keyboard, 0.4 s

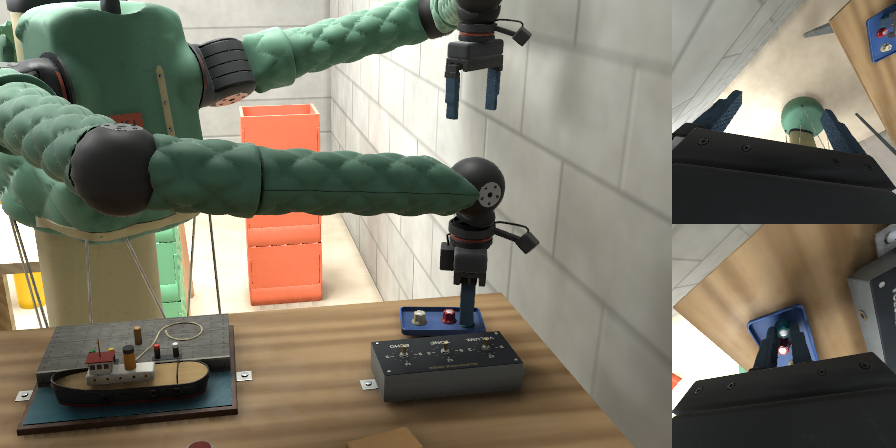R 201 525 1019, 0 100 0, -17 0 -99, 18. L 249 260 1326, 0 100 0, -72 0 -70, 110. Camera 1349, 0 34 94, 100 1 0

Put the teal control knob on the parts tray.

R> s1 z15
